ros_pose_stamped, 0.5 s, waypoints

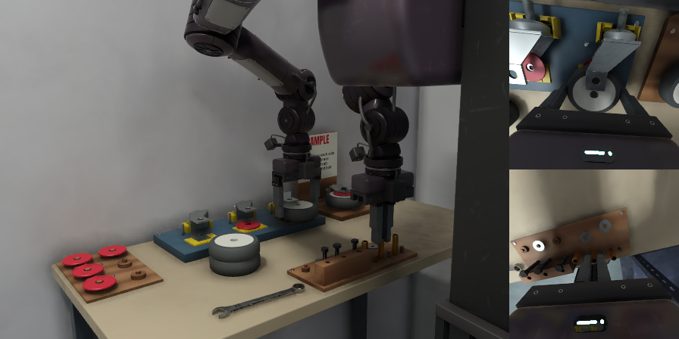R 220 -72 894, 0 0 -100, -1 -100 0, 10. L 480 -44 889, 0 0 -100, 17 -99 0, 96. Base. Camera -447 506 1202, 88 -42 -20, -44 -90 -3
right_pose: {position: {x: 0.2202, y: -0.0721, z: 0.8940}, orientation: {x: -1.000, y: 0.003, z: -0.001, w: 0.001}}
right_gripper: {position: 0.0104}
left_pose: {position: {x: 0.4800, y: -0.0441, z: 0.8886}, orientation: {x: -0.996, y: -0.085, z: 0.002, w: 0.002}}
left_gripper: {position: 0.0960}
base: {forward: 0.0000, left: 0.0000, turn_left: 0.000}

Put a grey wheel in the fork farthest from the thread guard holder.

right_pose: {position: {x: 0.2201, y: -0.0722, z: 0.8937}, orientation: {x: -1.000, y: 0.003, z: -0.002, w: 0.002}}
right_gripper: {position: 0.0000}
left_pose: {position: {x: 0.5076, y: -0.0400, z: 0.8858}, orientation: {x: -0.996, y: -0.085, z: -0.001, w: -0.001}}
left_gripper: {position: 0.1100}
base: {forward: -0.0001, left: 0.0000, turn_left: 0.000}
